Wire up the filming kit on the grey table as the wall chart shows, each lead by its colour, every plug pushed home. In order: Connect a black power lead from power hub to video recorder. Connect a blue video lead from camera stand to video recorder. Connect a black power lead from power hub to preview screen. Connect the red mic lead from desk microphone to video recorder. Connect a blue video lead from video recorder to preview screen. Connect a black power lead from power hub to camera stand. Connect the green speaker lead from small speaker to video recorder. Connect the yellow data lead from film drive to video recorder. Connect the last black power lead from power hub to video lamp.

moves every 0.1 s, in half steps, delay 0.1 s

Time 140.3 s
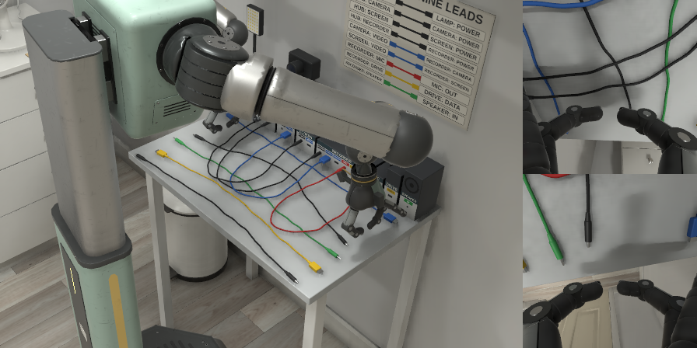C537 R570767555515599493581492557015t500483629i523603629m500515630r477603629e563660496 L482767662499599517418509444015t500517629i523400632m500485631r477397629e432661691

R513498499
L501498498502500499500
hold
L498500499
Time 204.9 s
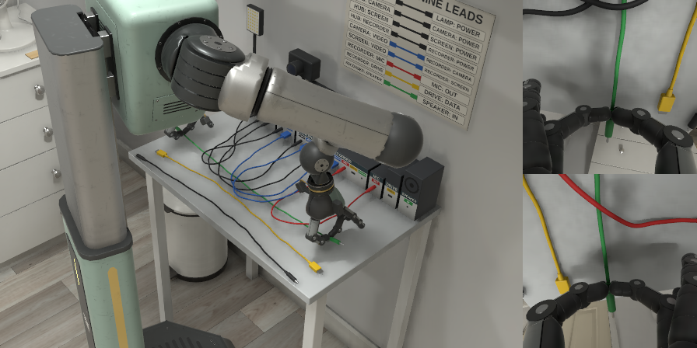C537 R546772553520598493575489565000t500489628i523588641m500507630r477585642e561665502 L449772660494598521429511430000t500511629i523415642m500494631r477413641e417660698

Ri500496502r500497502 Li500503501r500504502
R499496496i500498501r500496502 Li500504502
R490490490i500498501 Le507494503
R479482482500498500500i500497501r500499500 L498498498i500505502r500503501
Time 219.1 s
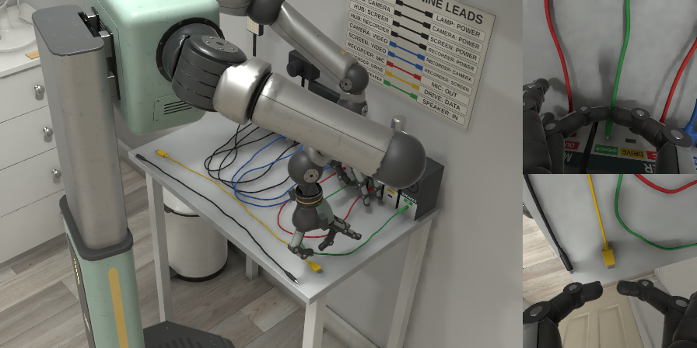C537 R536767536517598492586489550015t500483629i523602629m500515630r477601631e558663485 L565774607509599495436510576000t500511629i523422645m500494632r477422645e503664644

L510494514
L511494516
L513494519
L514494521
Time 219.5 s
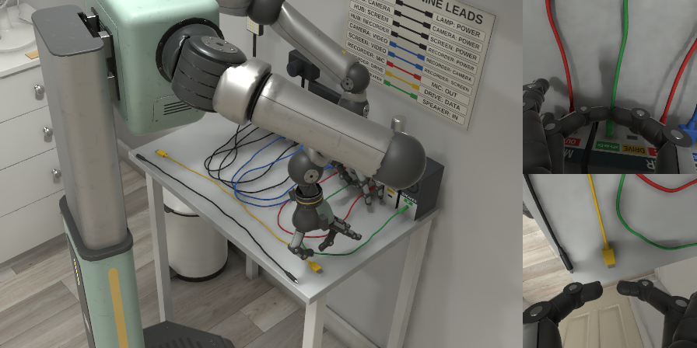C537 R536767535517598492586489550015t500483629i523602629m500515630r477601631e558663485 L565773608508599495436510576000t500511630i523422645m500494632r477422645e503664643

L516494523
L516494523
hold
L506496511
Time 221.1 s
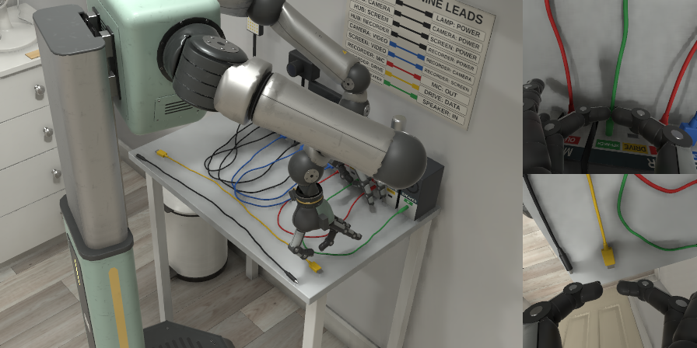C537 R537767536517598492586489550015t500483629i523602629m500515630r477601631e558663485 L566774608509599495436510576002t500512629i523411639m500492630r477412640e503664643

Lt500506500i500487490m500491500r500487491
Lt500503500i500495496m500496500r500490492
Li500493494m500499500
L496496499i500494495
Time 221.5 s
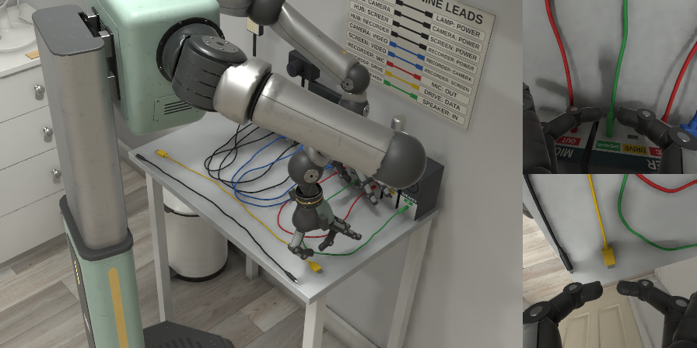C537 R537767536517598492586489550015t500483629i523602629m500515630r477601631e558663485 L566774608509599495436510576015t500517629i523401633m500485630r477400631e503664643

L494480497
L487462495r500497498
L467454494e496472534
L442454497500498500500r500496496e484468554
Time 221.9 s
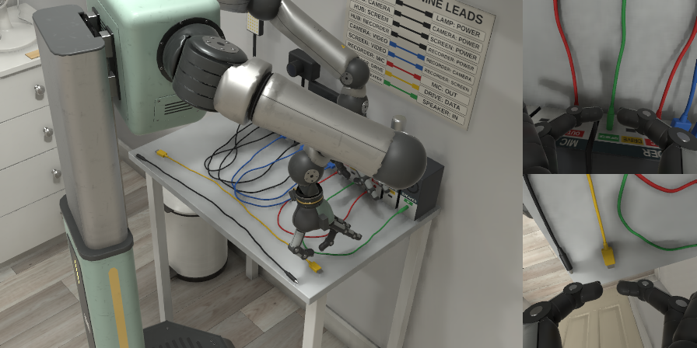C537 R537767536517598492586489550015t500483629i523602629m500515630r477601631e558663485 L563768607509599495436510576015t500517629i523398629m500485630r477399631e503660648

L415460511500486500500r500498498e468476573
L394468525502470500500
L386476536504460501500
L385484540504454501500
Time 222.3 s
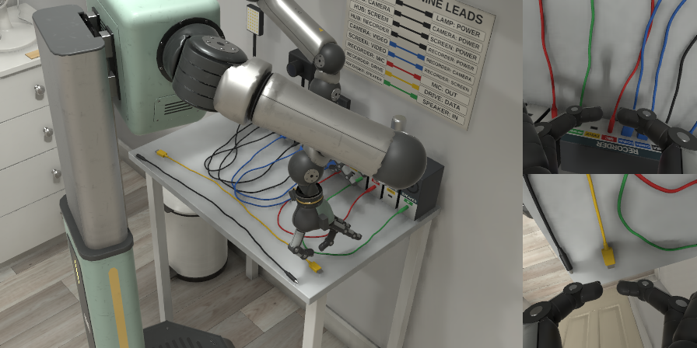C537 R537767536517598492586489550015t500483629i523602629m500515630r477601631e558663485 L542761612511599499422509562015t500517629i523397629m500485630r477397629e493657665

L384490542504452501500
L386494544504452501500e445504555
L386498546504452501500e443502553
L387500548504452499500e440506548
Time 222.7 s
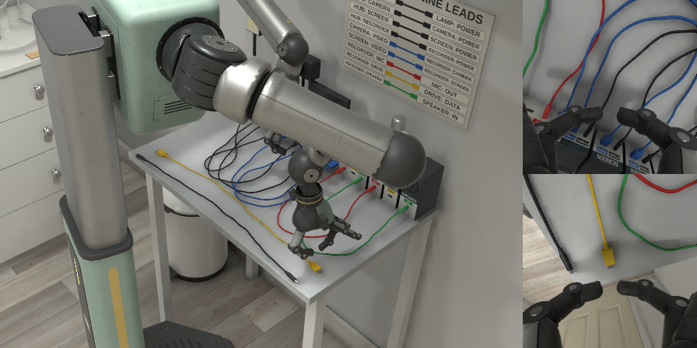C537 R537767536517598492586489550015t500483629i523602629m500515630r477601631e558663485 L517759622510599505405508530015t500517629i523397629m500485630r477397629e480658678

L387504550506452501500e439508546
L387504550504450501500e433508541
L389506551504452501500e430506540
L389508552506452501500e426506537
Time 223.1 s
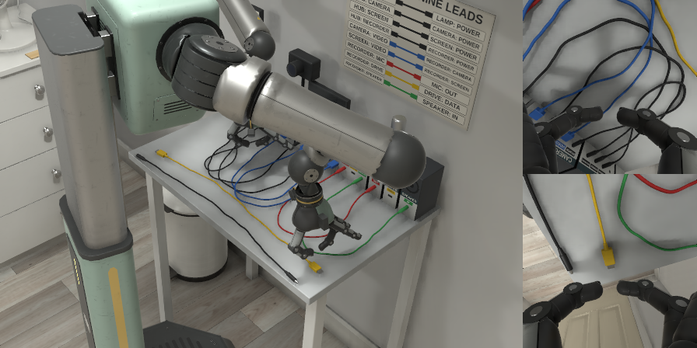C537 R537767536517598492586489550015t500483629i523602629m500515630r477601631e558663485 L496760632508599511400508498015t500517629i523397629m500485630r477397629e469659686

L389510552506452499500e418504536
L391512551504452499500
L397514550504454501500
L406516548504458501500
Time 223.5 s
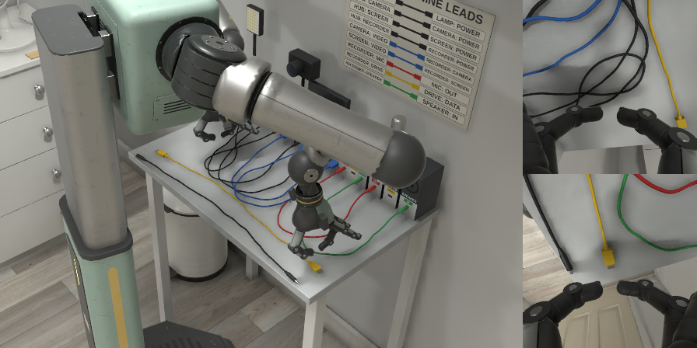C537 R537767536517598492586489550015t500483629i523602629m500515630r477601631e558663485 L470763645503599517409509459015t500517629i523397629m500485630r477397629e445660696

L429518534504468499500
L453516524504478499500
L475510512502488500500
hold
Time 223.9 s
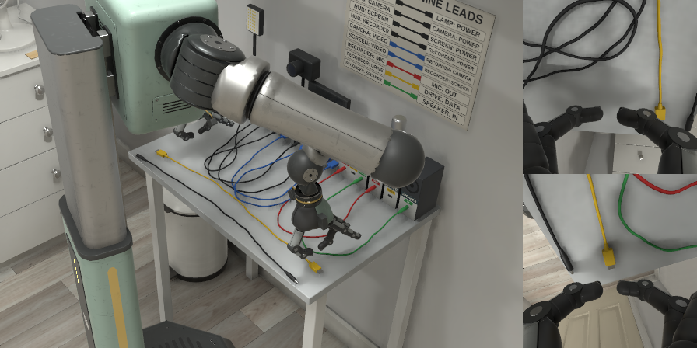C537 R536767536517598492586489550015t500483629i523602629m500515630r477601631e558663485 L458767651500598519418511443015t500517629i523397629m500485630r477397629e432660698

hold
hold
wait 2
L500498498
L503500496
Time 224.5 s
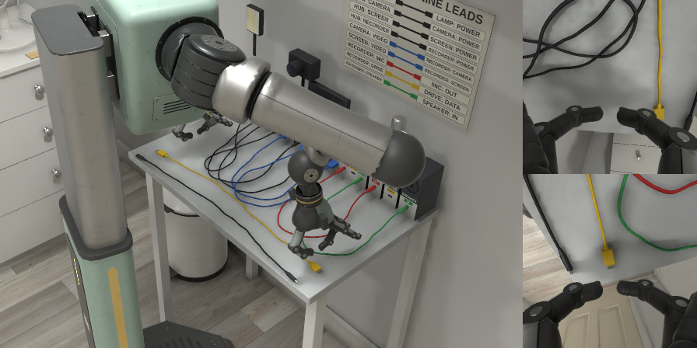C537 R537767536517598492586489550015t500483629i523602629m500515630r477601631e558663485 L458767651500598519418510443015t500517629i523397629m500485630r477397629e432660698

hold
hold
hold
B498499505
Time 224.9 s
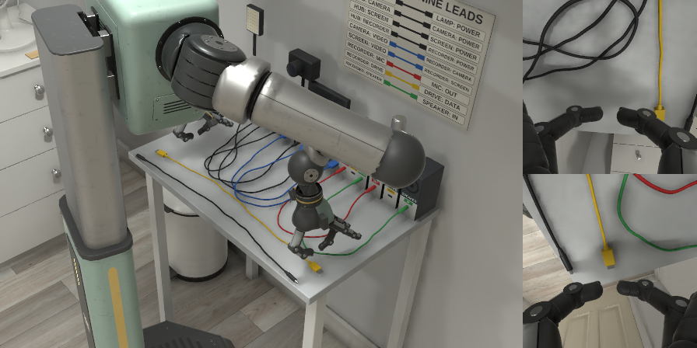C537 R537767536517598492586489550015t500483629i523602629m500515630r477601631e558663485 L459767651500598519418510443015t500517629i523397629m500485630r477397629e433660698

B493495519
B487491537
B483488547
B483489546
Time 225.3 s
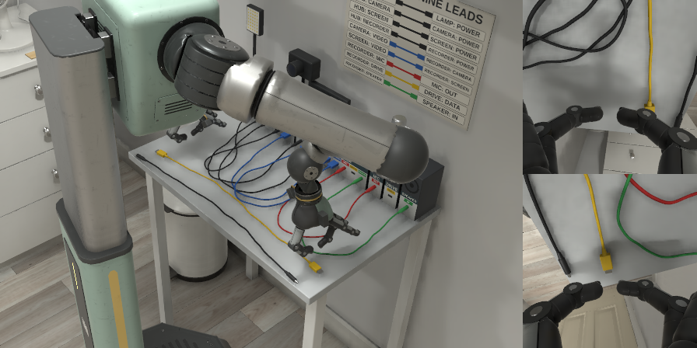C537 R536767540517598493582490557015t500483629i523602629m500515630r477601631e561663492 L449767648498598519423510437015t500517629i523397629m500485630r477397629e416660692

B487492534
B494496516
hold
hold
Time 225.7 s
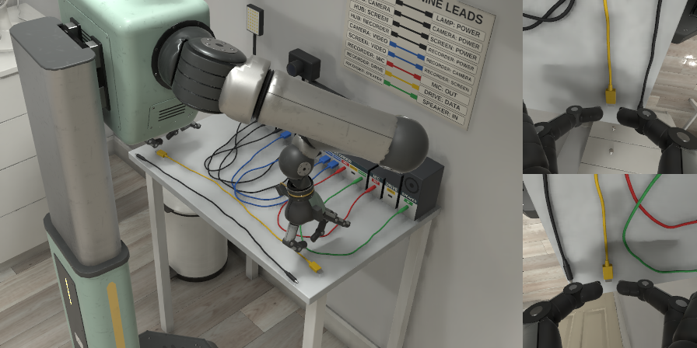C537 R533767542518598495577489563015t500483629i523602629m500515630r477601631e563663496 L438767644497598519428511431015t500517629i523397629m500485630r477397629e406660686

hold
hold
hold
hold
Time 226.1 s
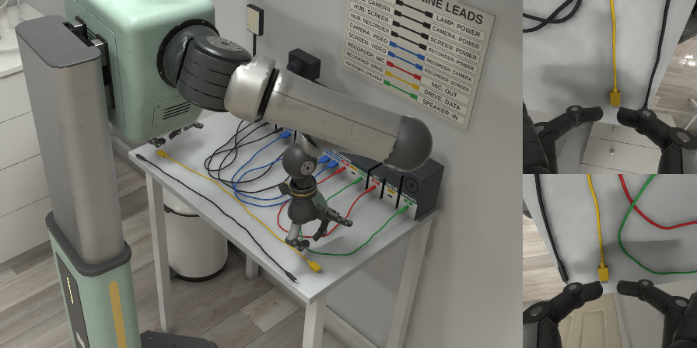C537 R534767543518598495577489563015t500483629i523602629m500515630r477601631e563663496 L439767644497598518428510431015t500517629i523397629m500485630r477397629e406660687

hold
hold
hold
R499516497 L502516501500494500500
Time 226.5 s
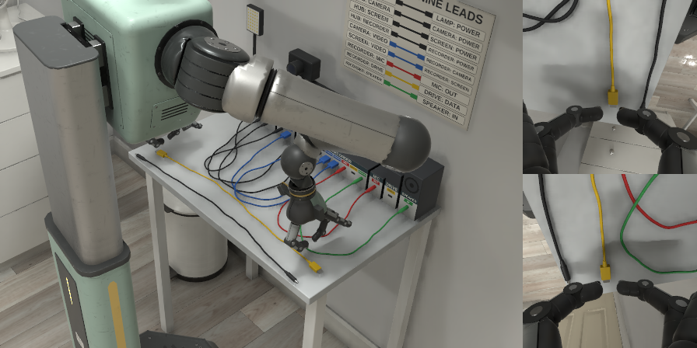C537 R534767543518598495577489563015t500483629i523602629m500515630r477601631e563663496 L439767644497598519428510431015t500517629i523397629m500485630r477397629e406660686

R499534496500502500500 L501534503500488500500
R502548494500504500500 L501546503500486500500
R503552499500504500500 L502552501500486500500
R499550497 L502550501500490500500
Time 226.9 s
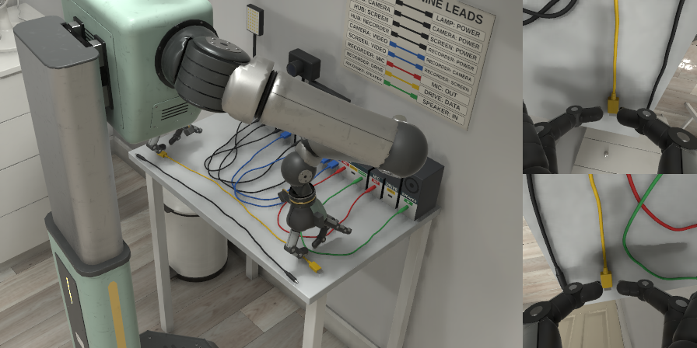C537 R534774543518598494578490562015t500483629i523603629m500515630r477601631e562667496 L439773645495598518433510426015t500517629i523397629m500485630r477397629e407663686

R499540497 L500540500e491526490
R499522497 L498520499e486518493
L496506499
hold
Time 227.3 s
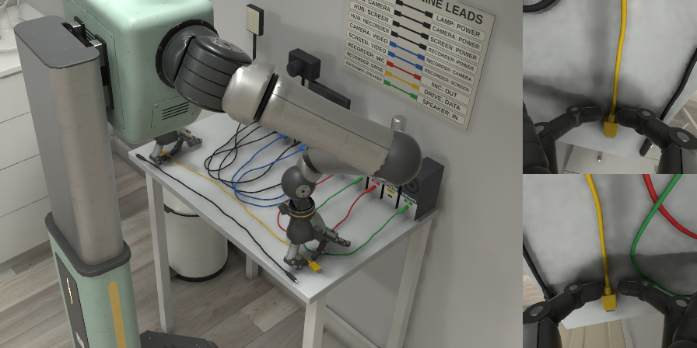C537 R534782542517598494578490561013t500484627i523602629m500515630r477601631e560671496 L440782645494598518437510423013t500516628i523397629m500485630r477397629e406669684

hold
Rt500499502m500498500 Lt500501502m500501500
Rt500503502m500495500 Lt500497502m500505500
hold
Rm500495500 Lm500505500
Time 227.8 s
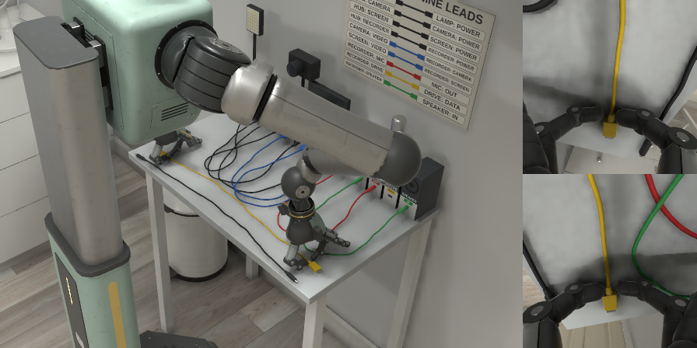C537 R534782542517598494578490561011t500485627i523602629m500514630r477601631e560671496 L440782645494598517436510423012t500515627i523397629m500486630r477397629e406669684

Rt500503501m500495500 Lt500497501m500505500
Rm500495500 Lm500505500
Rt500502501m500495500 Lt500498501m500505500
Rt500501500i500499501m500496498r500501499 Lt500501500m500503498
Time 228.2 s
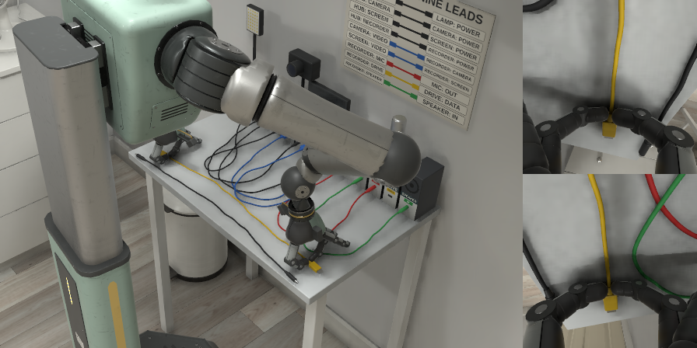C537 R534782542517598494578490561002t500489628i523602629m500508631r477601631e560671496 L440782645494598517436510423002t500511628i523397629m500492631r477397629e406669684

Ri500497503m500494497r500499500 L499500502t500498499i500502502m500506496r500503503
R501498498t500502499i500495504r500499501 L499496502t500497499i500503503m500507496r500506505
R501490498i500494505m500494497r500499501 L500488500t500496499i500504504m500507496
R501478498t500503499m500493496r500499500e504486506 L501476498i500504504m500507496
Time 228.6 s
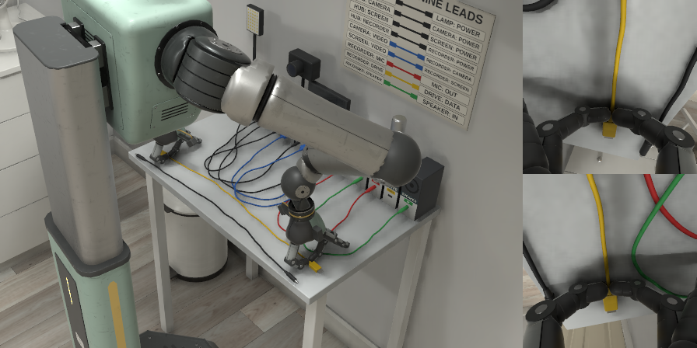C537 R534782542517598494578490561001t500489628i523599632m500507631r477598633e560671496 L440781645494598518437510423000t500511628i523399631m500494630r477401632e406668684

R498468499t500504498i500494505m500493496r500498502 L499468497t500495497i500505504m500508495r500506505
R498460499i500493505m500492495r500496503 L498460499i500506505m500509495r500507505
R499458497t500505498m500491495r500494505 L498458499i500506505
R499474497i500494504r500494505 L500474500i500507505r500506504
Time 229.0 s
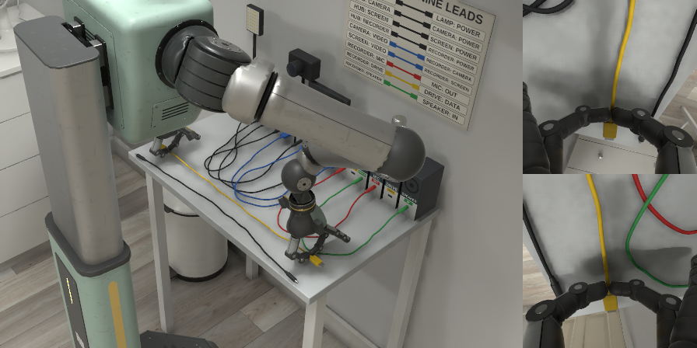C537 R534775543517598494578490561000t500489628i523592637m500506630r477596635e562667495 L440774645495598518436510423000t500511628i523405636m500494630r477408638e405665685

R500490500i500493504r500493505 L499492497i500505503r500506504
Rt500506497i500493504r500496503 Lr500507504
hold
Ri500495503r500498501
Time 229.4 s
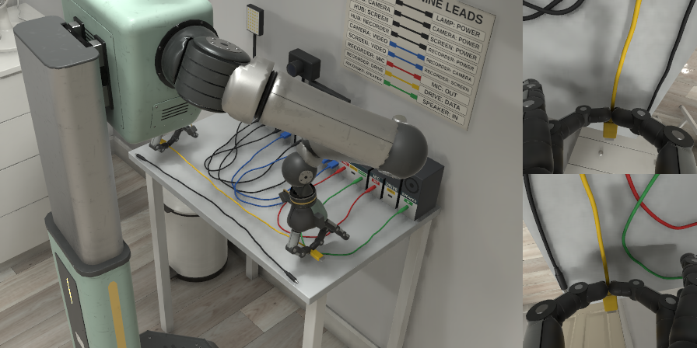C537 R534772543517598494578490561000t500489628i523585642m500506631r477590640e562666495 L440772645494598518437510423000t500511628i523415642m500494630r477415642e405665685

Lr500503501
R499500497
R499500496r500498501 Lr500503501
Rr500497502 Lr500504502
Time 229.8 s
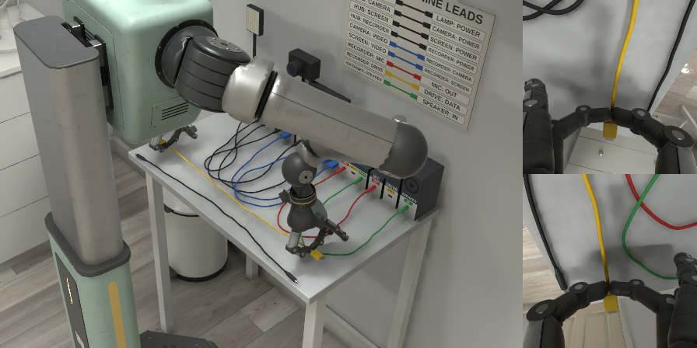C537 R534773542517598494578490561000t500489628i523581644m500506631r477587641e562666495 L440772645494598518436510423000t500511628i523416643m500494630r477419644e405665685

hold
hold
hold
hold
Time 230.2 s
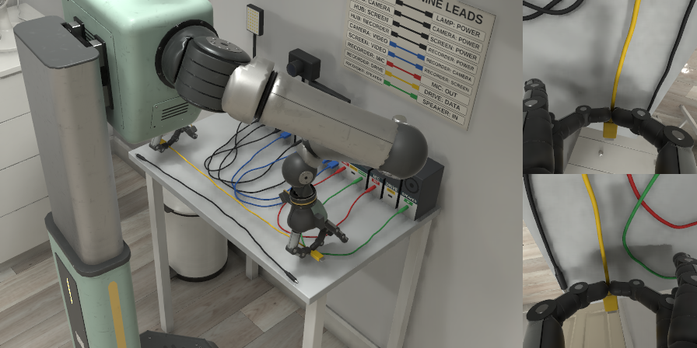C537 R534773542517598494578490561000t500489628i523581644m500506631r477585643e562666495 L440772645494598518436510423000t500511628i523416643m500494630r477423645e405665685

B502501494
B508504479
B515507462
B520510451
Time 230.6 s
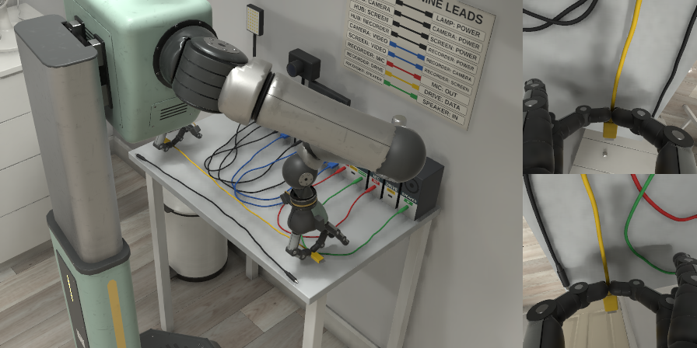C537 R535772539517598493582490556000t500489628i523581644m500506631r477585643e560666490 L447772647496598518432511428000t500511628i523416643m500494630r477423646e415665690

B520510451
R498500500 B517508458
R495498497 B510504475
hold
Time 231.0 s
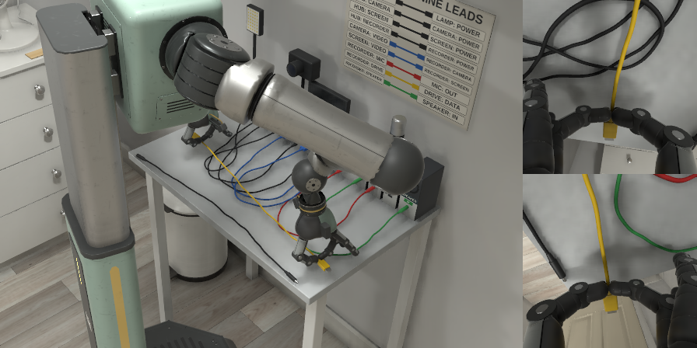C537 R539773534516598491588490546000t500489628i523581644m500506631r477585643e557666482 L465772652497598518424510436000t500511628i523416643m500494630r477423646e437665697

hold
hold
hold
hold
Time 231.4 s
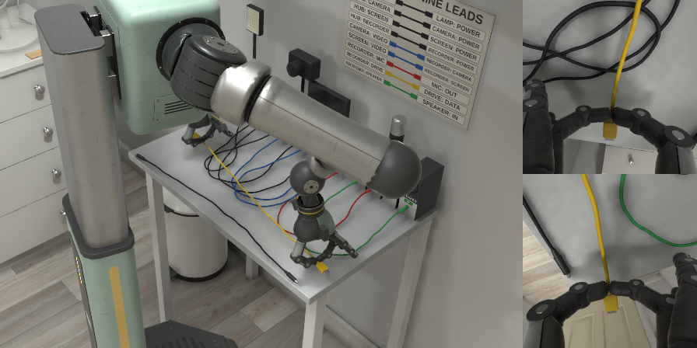C537 R538773533516598491588490546000t500489628i523581644m500506631r477585643e557666482 L463772651498598519424510436000t500511628i523416643m500494630r477423646e437665697

hold
hold
hold
hold
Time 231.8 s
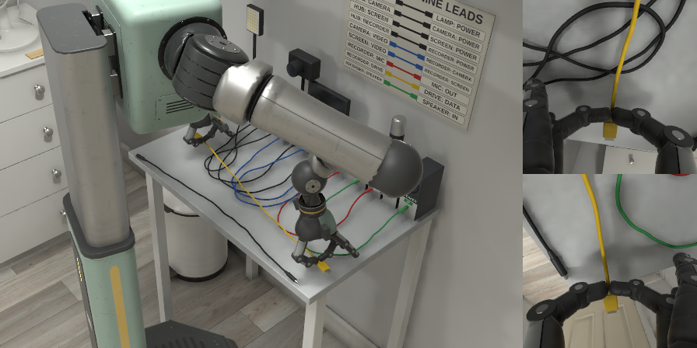C537 R538773534516598491588490546000t500489628i523581644m500506631r477585643e557666482 L464772652498598519424510436000t500511628i523416643m500494630r477423646e437665697

hold
hold
R502480502500484500500 L503478496500514500500
R503458505502466502500 L509454493498530500500
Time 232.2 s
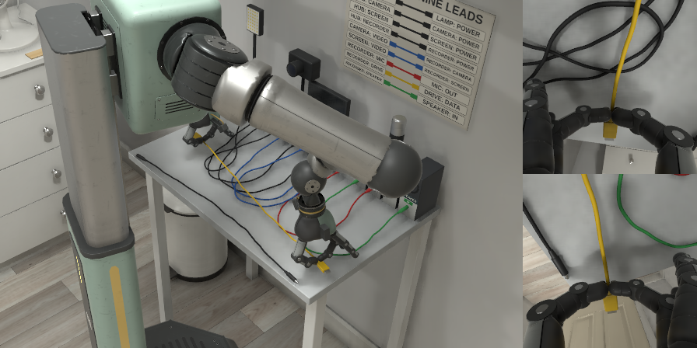C537 R538771534516598492586490550000t500489628i523581644m500506631r477584643e557665482 L464771651498598519421510439000t500511628i523416643m500494630r477423646e437664697

R506446511502454502500 L523438483498544500500
R513446520502448502500t500506497m500490494r500501499 L537436474498552500500t500494497m500510494
R523450532502444502500t500507496m500488492 L552442466498556500500e563474500
R530460541504444503500t500509495m500486491 L563454462498556500500t500493496m500511493e584468493
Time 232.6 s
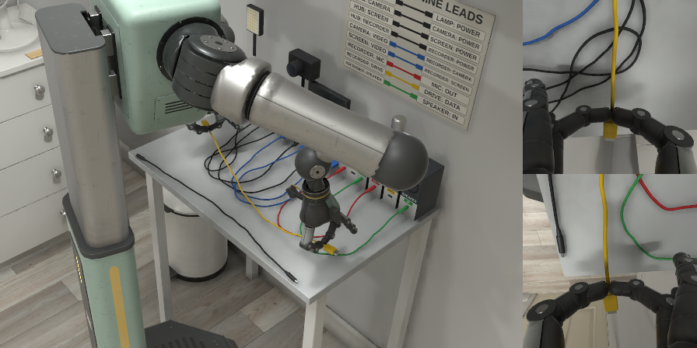C537 R541760539516599499561490579000t500489628i523581644m500506631r477585642e558658478 L472757646506599516404510472000t500511628i523416643m500494630r477423646e443659698

R533472548504444503500t500510494m500484489r500498501 L570464459498556500500t500492495m500513491e591464486
R534480550502444502500t500511494m500482488 L570472457498556500500t500490494m500515490e582468483
R536486554502444502500t500512492m500481486r500497502 L572480457498558500500t500489494m500517489e568478483
R536492554504444503500 L573486459498556500500t500488493m500519487
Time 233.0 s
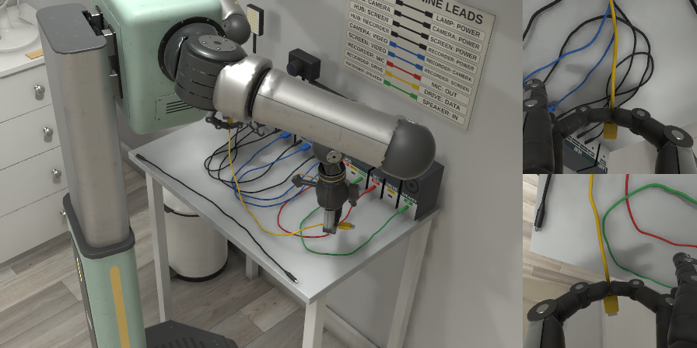C537 R549755550513599507523490597000t500490628i523581644m500506631r477583643e560653481 L487751637512599511402510515000t500510628i523416643m500494630r477423646e461652695

R536498554504444503500m500480486e510488528 L575492460496556499500
R536504552502444502500r500500499 L575496460496556499500
R538508555502444502500 L579502462496558497500t500488492
R536512552504444503500 L578508466498554498500
